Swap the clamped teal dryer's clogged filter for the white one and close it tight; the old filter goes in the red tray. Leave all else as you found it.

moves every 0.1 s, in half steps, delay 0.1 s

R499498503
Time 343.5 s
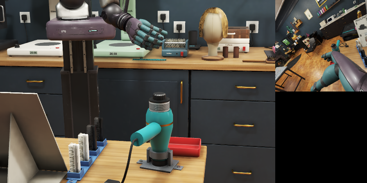C514 R519545604592536484481505402096t515488623i521606624m504606625r487607622l472604602e458444654

B502502500
B509509500
B518518500
B526526500
B533533501
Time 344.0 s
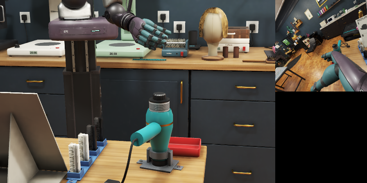C514 R524544600592536484481505402096t515488623i521606624m504606625r487607622l472604602e462444650

B539539501
B544544500
B546546500
B546546501
B544544501
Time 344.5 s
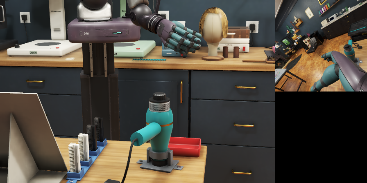C514 R548545578592536484481505402096t515488623i521606624m504606625r487607622l472604602e484444630

B542542500
B538537500
B532531500
B524524501
B515516500
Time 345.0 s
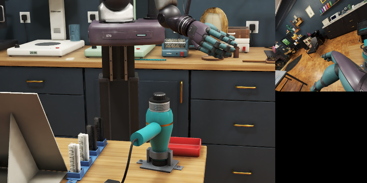C514 R569545559592536484481505402096t515488623i521606624m504606625r487607622l472604602e506443610

B507508500
hold
hold
hold
hold
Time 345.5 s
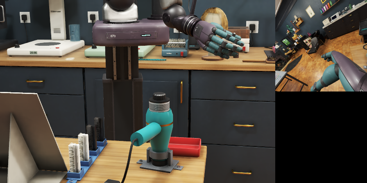C514 R572545557592536484481505402096t515488623i521606624m504606625r487607622l472604602e510443606

R500500500
hold
hold
R482494495492514502500
R467492487484528503500
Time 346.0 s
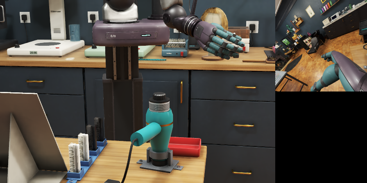C514 R572545556592536484481505402096t515488623i521606624m504606625r487607622l472604602e511444606

R453490483479540507500
R446490481479546507500
R443490480480548509500
R443490480482548510500
R442492483485548511500
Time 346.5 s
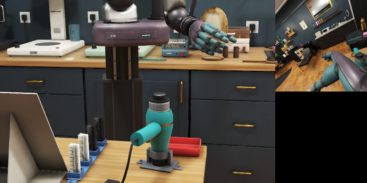C514 R564543552583536458458492410096t515488623i521606624m504606625r487607622l472604602e516444608

R443492484487548511500
R443490486488550510500
R443490486493550511500
R441490487495550512500
R439492488499550511500
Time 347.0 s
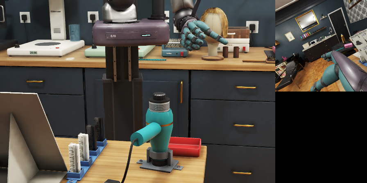C514 R550541547558537427429480433096t515488623i521606624m504606625r487607622l472604602e521446610

R440492490501552510500
R440494490505552509500
R443494491509550508500
R441494491511550507500
R441494491514548506500
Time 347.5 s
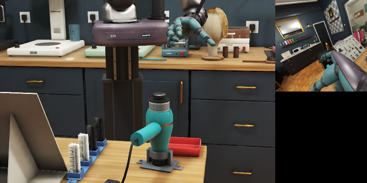C514 R537540544526542413411475461096t515488623i521606624m504606625r487607622l472604602e522446611

R441494493518548505500
R443496493521546502500
R442496495523546499500
R444498495527544498500
R444496497528544495500
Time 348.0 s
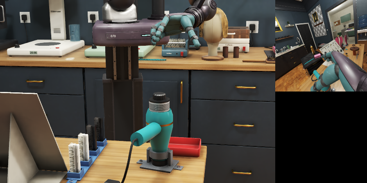C514 R525540542496554416403477489096t515488623i521606624m504606625r487607622l472604602e518444610

R446496496531540492500
R446498496532538490500
R447498498534536487500
R449498497535534485500
R451498499536532482500
